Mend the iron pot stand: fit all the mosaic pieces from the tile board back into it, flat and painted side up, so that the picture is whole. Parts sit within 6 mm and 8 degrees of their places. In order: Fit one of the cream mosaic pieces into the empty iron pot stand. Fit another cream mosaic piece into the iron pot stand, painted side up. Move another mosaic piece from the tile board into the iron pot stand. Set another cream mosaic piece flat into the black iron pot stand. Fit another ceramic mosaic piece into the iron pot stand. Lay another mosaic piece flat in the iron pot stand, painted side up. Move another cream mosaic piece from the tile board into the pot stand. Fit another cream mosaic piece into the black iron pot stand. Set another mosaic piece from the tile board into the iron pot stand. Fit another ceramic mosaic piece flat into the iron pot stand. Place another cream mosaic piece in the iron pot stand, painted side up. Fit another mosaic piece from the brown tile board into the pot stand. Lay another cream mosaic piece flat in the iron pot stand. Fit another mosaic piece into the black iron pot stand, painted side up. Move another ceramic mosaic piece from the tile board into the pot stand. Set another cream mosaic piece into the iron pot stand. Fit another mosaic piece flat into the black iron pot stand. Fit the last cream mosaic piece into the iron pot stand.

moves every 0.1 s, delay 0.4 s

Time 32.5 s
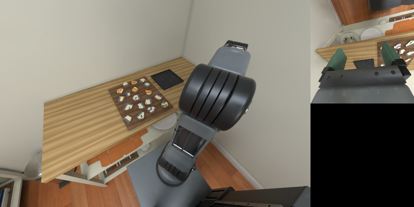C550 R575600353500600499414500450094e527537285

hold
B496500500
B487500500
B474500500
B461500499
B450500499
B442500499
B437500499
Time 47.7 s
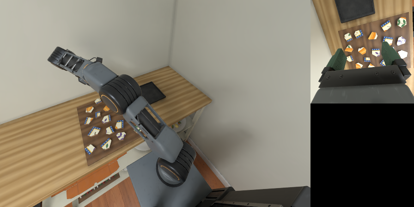C550 R428602369545586524547500412094e475561310

R488529460496516511500
R486533461497516512500
R485536463497516512500
R484541465498516512500
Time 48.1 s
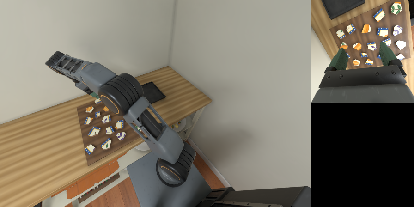C550 R426607358539591514533501406080e477558306

R483544468499516512500
R482547470499516512500
R482548473500516511500
R483546477501514510500
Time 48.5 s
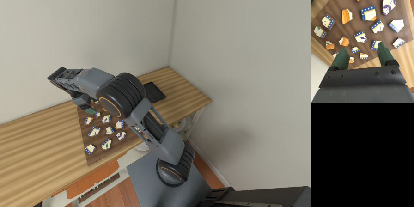C550 R420622342525597503510500400076e479554301

R486541481501512509500
R490530488501509507500
R494519493501505505500
R497508497
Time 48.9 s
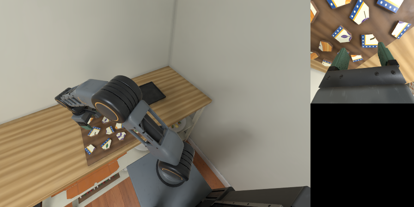C550 R413642329510600499486500401076e477554298

R499502499500501501500
R500500501
hold
hold
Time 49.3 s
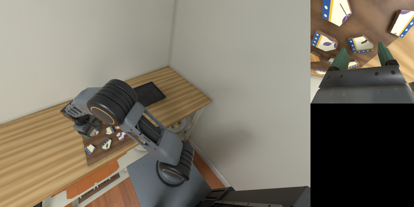C550 R409653325500600500475500403076e474557297

hold
R500508500500500499497
R500515501
R499514501
R500508500
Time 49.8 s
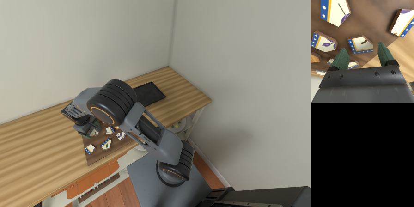C550 R409653325500600500474500403076e474557297

R500504500500499500496
R500502500500499500496
hold
R500500500500500500496
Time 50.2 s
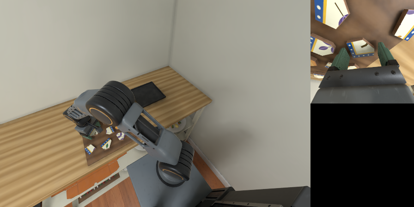C550 R409658325501600500474500403076e472559298

hold
R500500500500500500496
hold
R501500500500500500496
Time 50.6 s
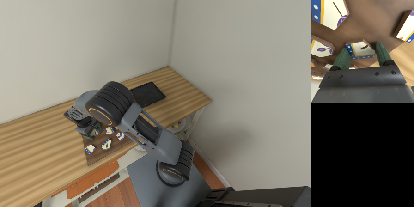C550 R409659325501600500475500403069e471559298

hold
hold
R500500500
hold
hold
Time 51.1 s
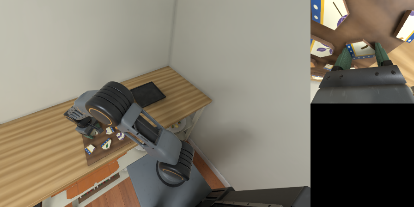C550 R409659325501600500475500403063e471559298

R500494500
R501487501
R504481506500502500500
R510481514500503500500
R520485528500505500500
R529490539500508500500
R535495547500510500500
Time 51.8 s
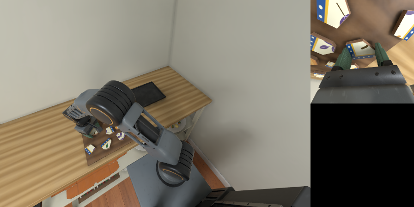C550 R410654326501600500474500403063e474557298

R537499550500510500500
R537500551500510500500
R537500551500510500500
R538500551500510499500
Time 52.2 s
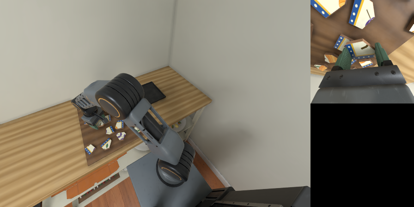C550 R418650338501600500466500406063e479555301

R538500551501510499500
R537499551501510500500
R537500550500510500500
R538500550500510500500
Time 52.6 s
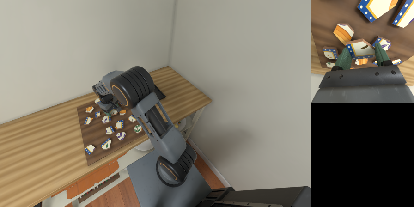C550 R434650359500600499452499412063e485554310

R538500551501510500500
R537499551501510500500
R537500551501510500500
R537500550500510500500
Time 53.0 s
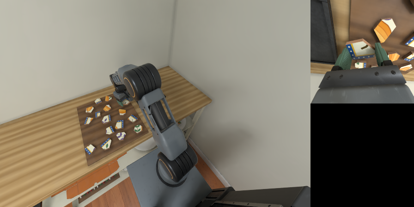C550 R450650381500600498440499420063e491557320

R537500550500510500500
R537501550501510499500
R537502550501510499500
R533505545500509500500
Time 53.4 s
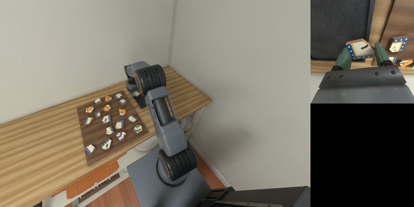C550 R468650405500600499427499431063e498567334

R528507539500508500500
R520507527501505500500
R512506516501503500500
R505502507
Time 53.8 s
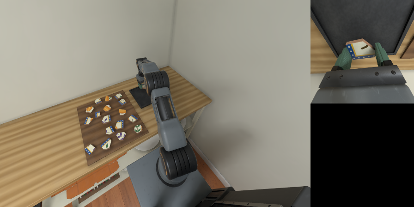C550 R483651426500600499418499442063e504583346

R501501503
hold
hold
R500501499500501500500
